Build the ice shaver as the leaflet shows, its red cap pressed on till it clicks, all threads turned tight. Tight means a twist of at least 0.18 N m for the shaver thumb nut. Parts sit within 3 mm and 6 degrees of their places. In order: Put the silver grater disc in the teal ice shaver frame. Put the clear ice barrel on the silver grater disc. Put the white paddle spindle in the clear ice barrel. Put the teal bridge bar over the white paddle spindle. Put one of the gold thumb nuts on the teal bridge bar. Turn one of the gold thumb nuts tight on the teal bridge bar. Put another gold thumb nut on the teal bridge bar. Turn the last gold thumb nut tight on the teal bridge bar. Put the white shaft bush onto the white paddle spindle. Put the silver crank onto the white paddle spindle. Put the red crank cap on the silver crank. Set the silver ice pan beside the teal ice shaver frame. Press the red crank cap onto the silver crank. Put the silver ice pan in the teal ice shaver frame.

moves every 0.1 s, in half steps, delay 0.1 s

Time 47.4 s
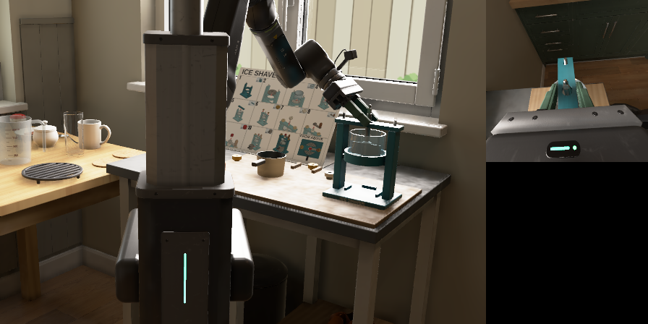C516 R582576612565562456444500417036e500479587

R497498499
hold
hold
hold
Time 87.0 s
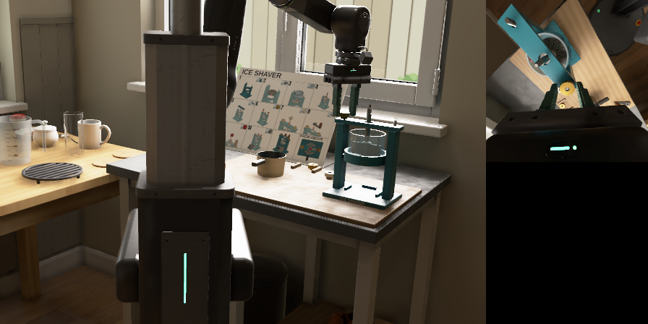C516 R567574622500600500418499443037e499475575

R498498501502388499500
R499498498502388499500
R498498496500388500500
R497500499500388500500
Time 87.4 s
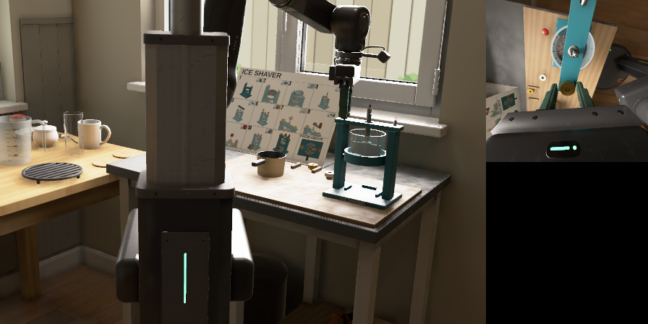C516 R567574622500600500487500401037e499474575

R498500501500388500500
R497498499500396500463
R497498499500434500500
R497498499500476500500
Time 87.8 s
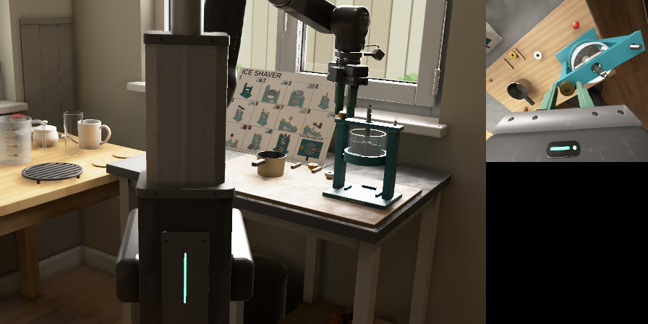C516 R567574622500600499553499415028e499474575

hold
hold
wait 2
R497500499500540500500
R497500499500580500500
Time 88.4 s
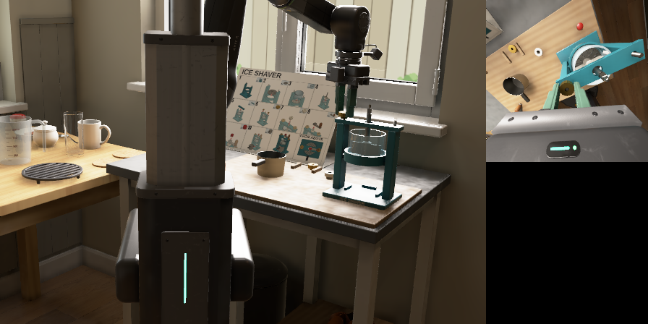C516 R567574622500600499545499411028e499474575

R497500499500596500500
R498500501500598500500
R498500501500598500500
R498498501500598500500
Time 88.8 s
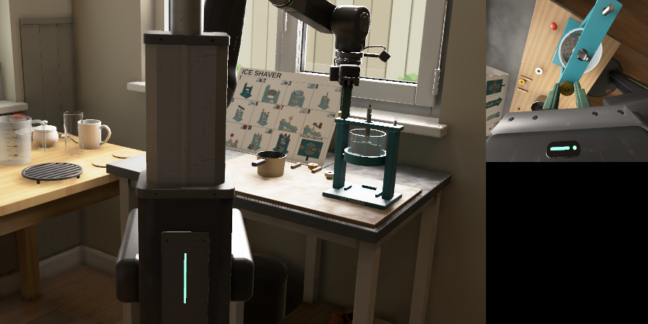C516 R567574622500600500475500403028e499475575

R498498501500598500500
R498498501499598498500
R498498501499598498500
R498498501500598500500
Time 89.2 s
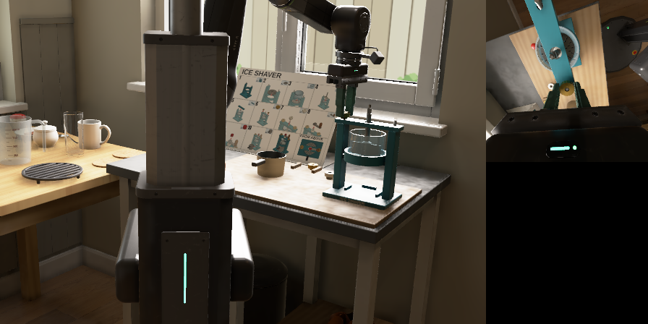C516 R567574622500600500422500437028e499474575

R498498501500598500500
R499498503500598500500
R499498503500598500500
R499498503500596500500
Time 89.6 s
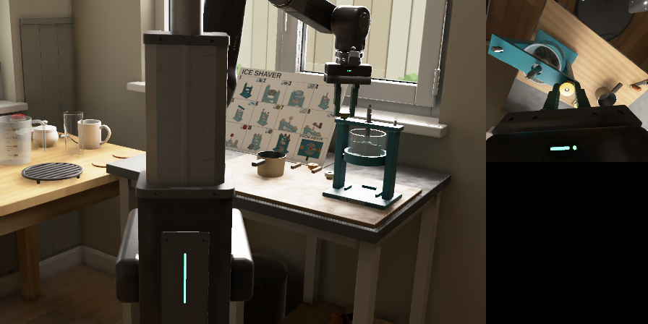C516 R567574622500600500401500514028e499474575

R499498503500582500500
R501498502500566500500
R501498502501558497500
R501498502501556497500
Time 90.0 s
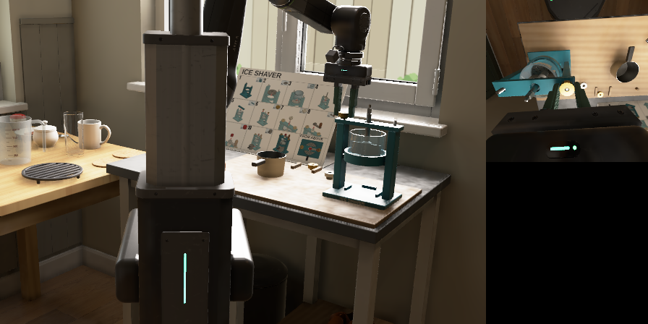C516 R567574622499600500422500562028e499474575

R501498502499556498500
R501498502500558500500
R501498502500558500500
R497498499500488500500
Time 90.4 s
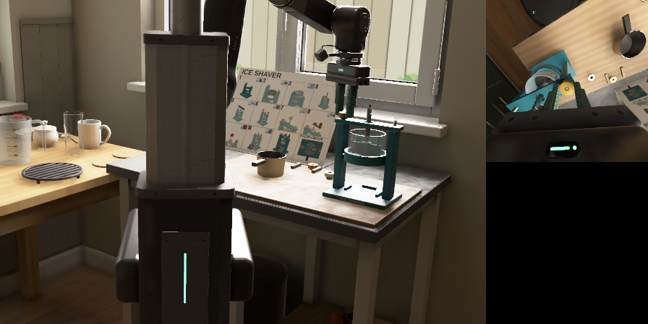C516 R567574623499600500454500589028e499475575

hold
hold
hold
hold
R495500498500528500500
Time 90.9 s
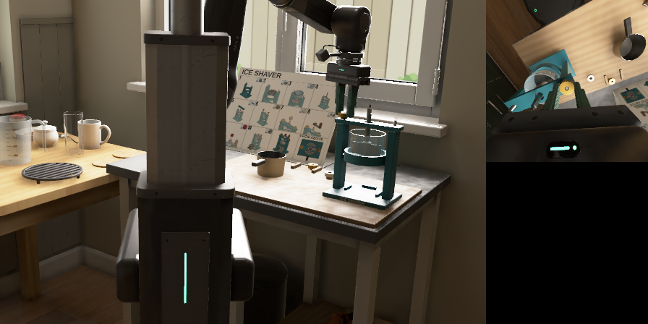C516 R567574623500600500441500581027e499475575

R495500498500554500515
R497500499500542500500
hold
R497500499500504500500
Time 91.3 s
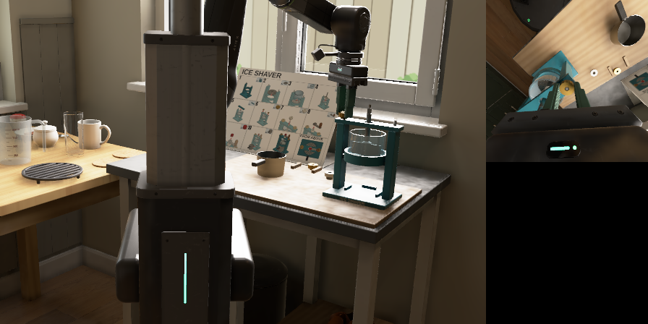C516 R567574622500600500463500593031e499475575

R497498499
hold
hold
hold
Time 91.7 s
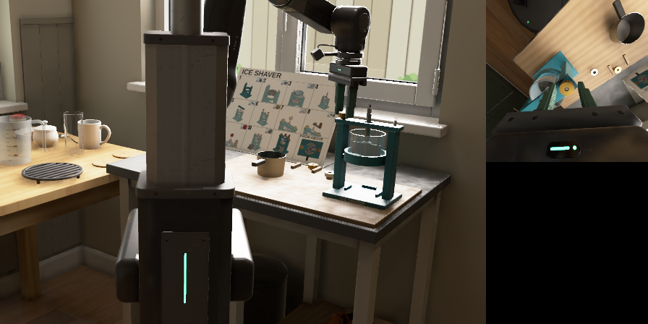C516 R567574622500600500464500593042e499474575

R496474502500498500505
R492454508500492500500
R474458532500468500500
R457480557500444500500
R453502569500434500500
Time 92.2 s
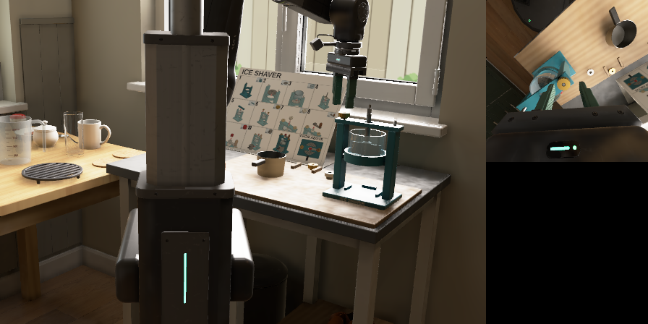C516 R563567627499600500449500586047e495474575

R461518568500432500500
R473532565500430500500
R480542562502430499500
R489552561503430501500
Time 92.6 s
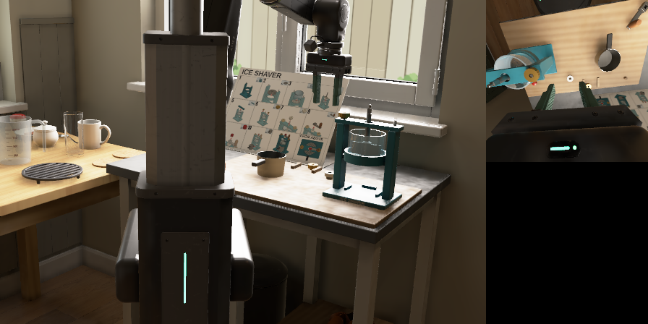C516 R556572642500600499413500550047e496477583

R494558559501430502500
R498564557500432500500
R500566556502432499500
R500566558502430499500
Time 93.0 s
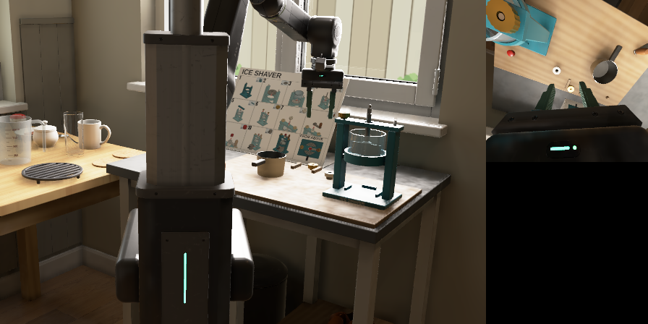C516 R555585655500600499400500500047e501484596

R502566558502430499500
R502568558502430499500
R501568556502432499500
R500572552500436500500
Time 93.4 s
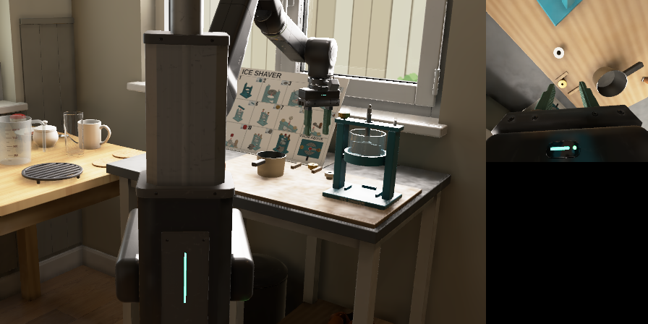C516 R556600668500600499413500450047e505494609

R499574546502442499500
R499566529502464499500
R499550509502486499500
R500524500
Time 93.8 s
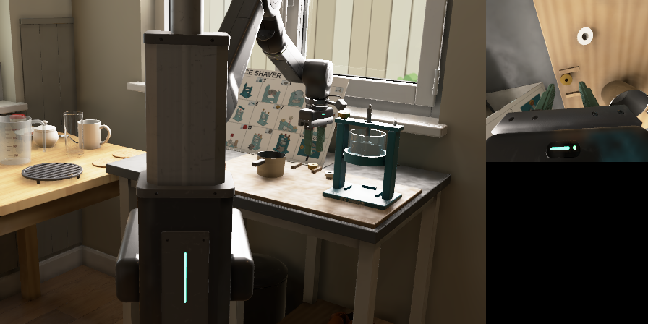C516 R556614676500600499434500425047e508502617

R499506498
hold
R499498498500500500500
R499498498
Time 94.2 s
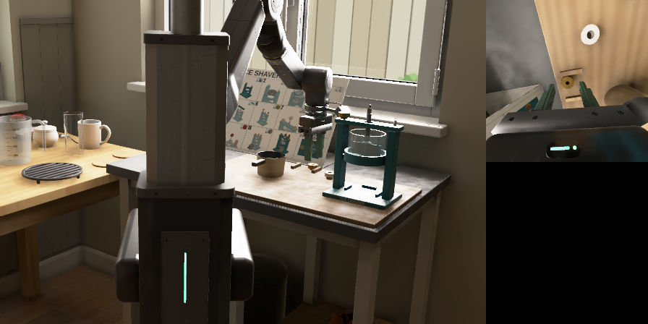C516 R556617676500600500435500424047e508503619

R497500499
R492504501
R487510505
R492518501
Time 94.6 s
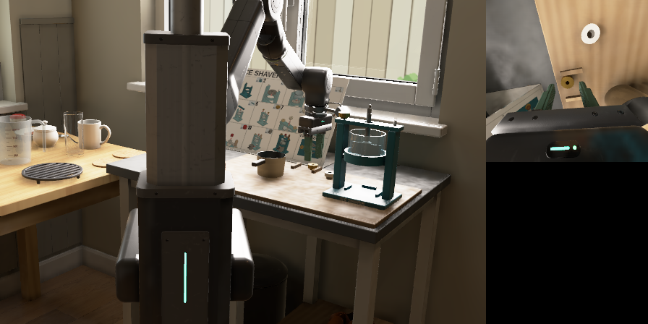C516 R556618677500600500435500424047e508503619

R500522496
R505524491
R505522491
R504512494
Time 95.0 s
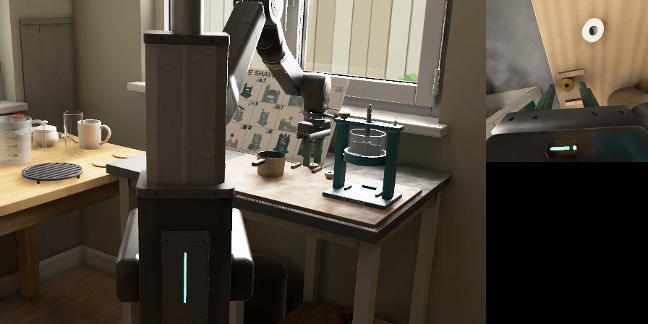C516 R555623676500600500435500424047e509506621

hold
R499498498
R497498499500500500460
R497498499500500500460
R499498498500500500460
